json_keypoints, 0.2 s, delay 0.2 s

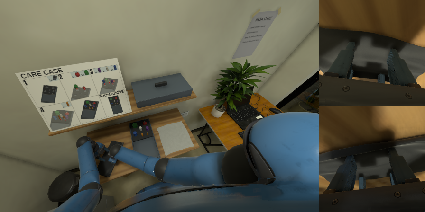R 435 219 21, 19 31 -93, -85 52 0, 58. L 474 282 22, -14 -22 -96, 85 -52 0, 58. Base. Camera 104 -24 905, 61 -20 -77, -32 -95 0
{"right": {"points": [412.1, 181.2, 132.9, 468.3, 198.5, 21.3, 401.9, 239.0, 21.2]}, "left": {"points": [491.2, 308.7, 137.2, 507.4, 261.6, 21.3, 440.9, 302.2, 21.7]}, "base": [0.0, 0.0, 0.000]}

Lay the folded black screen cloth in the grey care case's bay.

{"right": {"points": [411.5, 181.4, 126.3, 467.8, 198.8, 14.8, 401.4, 239.3, 14.6]}, "left": {"points": [490.9, 308.6, 130.0, 507.5, 261.7, 14.1, 441.0, 302.2, 14.3]}}
